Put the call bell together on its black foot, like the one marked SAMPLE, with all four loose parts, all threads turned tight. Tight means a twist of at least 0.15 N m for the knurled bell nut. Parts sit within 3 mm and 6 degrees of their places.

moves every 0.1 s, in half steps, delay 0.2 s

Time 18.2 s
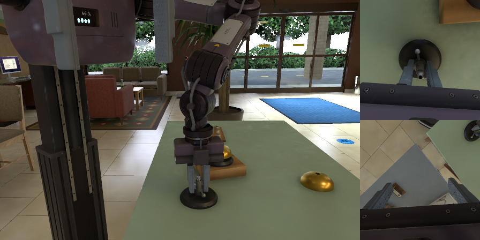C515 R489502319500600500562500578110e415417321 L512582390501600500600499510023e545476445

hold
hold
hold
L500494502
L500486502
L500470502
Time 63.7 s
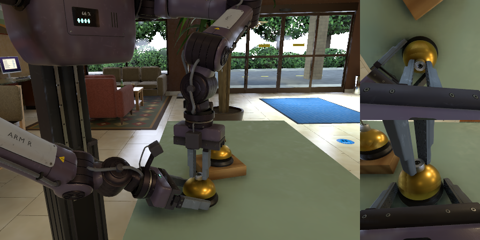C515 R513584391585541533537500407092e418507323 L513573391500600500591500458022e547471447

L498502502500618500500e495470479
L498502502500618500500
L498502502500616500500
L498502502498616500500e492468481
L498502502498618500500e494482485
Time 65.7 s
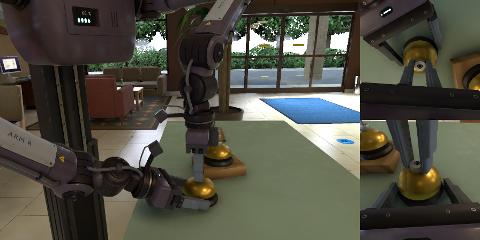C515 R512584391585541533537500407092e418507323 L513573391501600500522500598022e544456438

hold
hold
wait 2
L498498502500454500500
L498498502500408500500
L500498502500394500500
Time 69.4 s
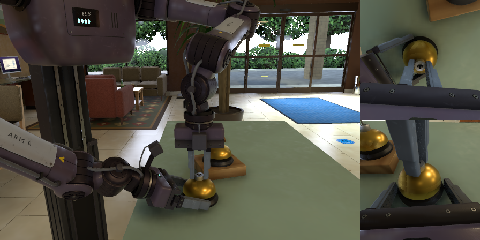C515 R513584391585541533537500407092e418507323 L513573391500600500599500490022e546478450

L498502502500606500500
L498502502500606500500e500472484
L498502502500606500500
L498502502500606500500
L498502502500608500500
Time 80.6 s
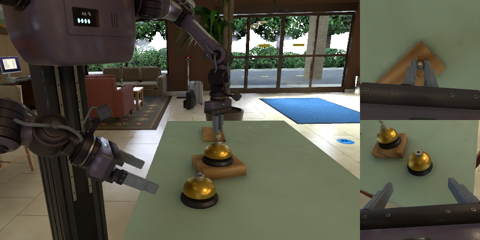C515 R484566379577556530536500407110e389484312 L539579496500600500422500437014e502461540

L492456471
L486456450e508508499
L480456433e523512493
L478456419
L477456412
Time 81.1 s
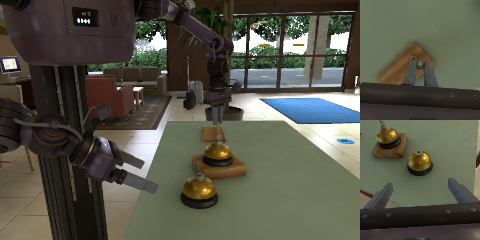C515 R484566379577556530536500407110e388484312 L537568489501600500422501437014e499461541

L475456410
L475458410
L475460410
L475464408
L475472406
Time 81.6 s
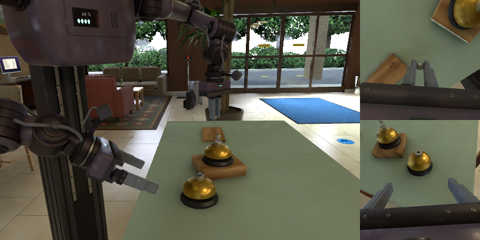C515 R484566379577556530536500407110e388484312 L531556465501600500422501438014e516462533

L473480406e594488395
L472488404
L472494402e570484374
Re502498498 L470498402e557472366
L474500402e541466368
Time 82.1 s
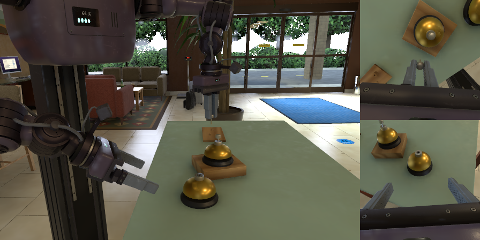C515 R484566379577556530536500407110e389484312 L525549439501600501422501438014e541461507

L476506404e524480372
L473512406
L473522408
L475530412
L479534423
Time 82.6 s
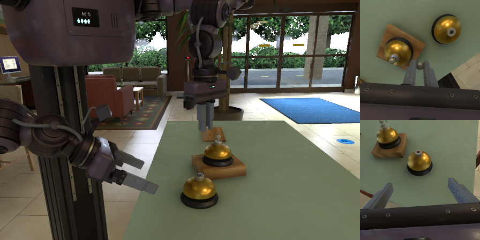C515 R484566379577556530536500407110e389484312 L518551412501600501422501437014e551456471

L482532435
L487522456
L491512475
L495506489
hold
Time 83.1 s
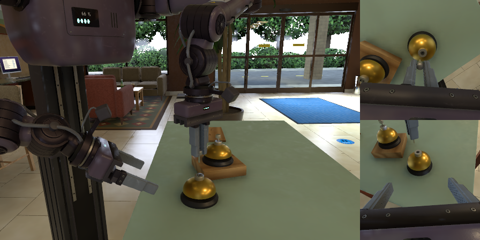C515 R484566379577556530536500407110e388484312 L513559392501600501422501437014e548462449

hold
hold
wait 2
L501498504
L503498506
hold
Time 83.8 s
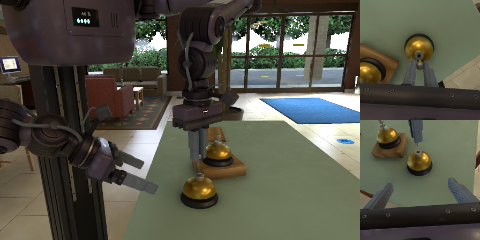C515 R484566379577556530536500407110e388484312 L512560390501600500422501437014e548462447

hold
hold
L500502502
L500506502
L500512502
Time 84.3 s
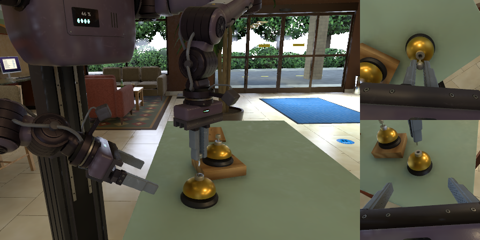C515 R484566379577556530536500407110e388484312 L513560391501600500422501437014e548462448

L500516502
L500516504
L500514504
L500514502
L498514502
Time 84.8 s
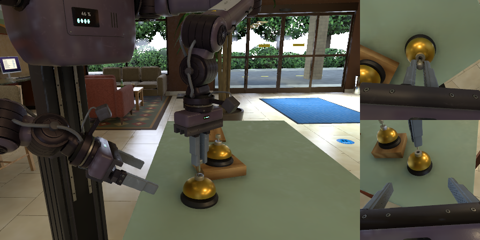C515 R484566379577556530536500407110e388484312 L513564391501600500422501438014e548464447

L498512502
L500510502
L500510502
L500508502
L500506504
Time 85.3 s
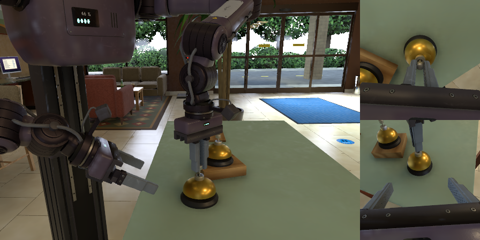C515 R484566379577556530536500407110e388484312 L513568391501600500422501437014e547466447

hold
hold
L500500502500500502517
hold
L500500502500500500500
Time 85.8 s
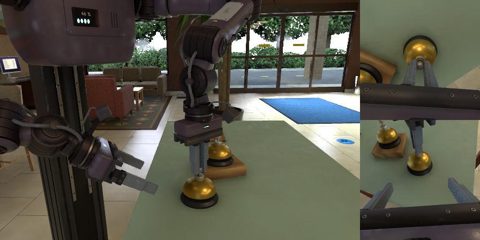C515 R484566379577556530536500407110e388484312 L513569391500600500422500438014e547467447

hold
hold
hold
hold
hold
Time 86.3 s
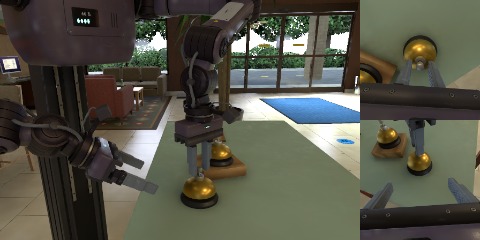C515 R484566379577556530536500407110e388484312 L513569391500600500422500438031e547467447

hold
hold
L500492502
L500484502e500486498
L500472504
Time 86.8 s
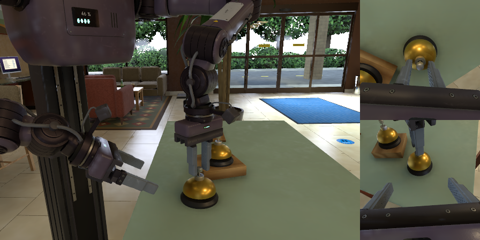C515 R484566379577556530536500407110e388484312 L513569391500600500422500438031e547467447

L499462510500500500540
L498454520500500500540
L498448534500500500540
L498448550500500500540
L498452562500500500540e508458551
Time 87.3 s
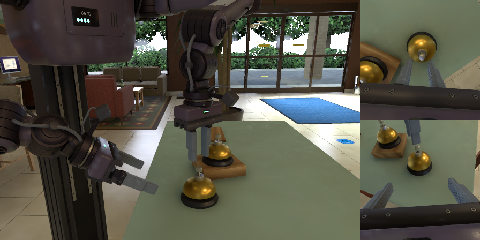C515 R484566379577556530536500407110e389484312 L513560394500600500422500438032e548462449

L498460564500500500540e505450553
L497466558500500500540e503464553
L497474542502500500529
L499484526502500500500
hold
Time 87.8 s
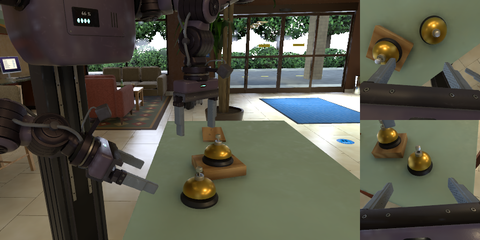C515 R484566379577556530536500407110e389484312 L512548409500600500422500438103e550452464

L500498504
hold
hold
hold
hold
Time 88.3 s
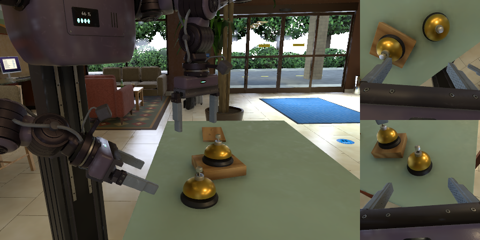C515 R484566379577556530536500407110e389484312 L512547411500600500422500438110e550451467

hold
hold
hold
hold
hold
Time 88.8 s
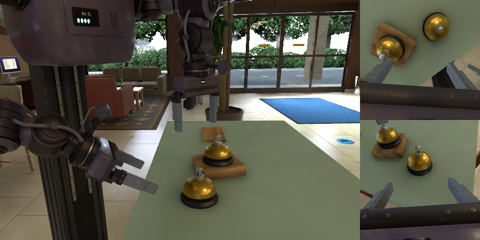C515 R484566379577556530536500407110e389484312 L512547411500600500422500438110e550451467

done
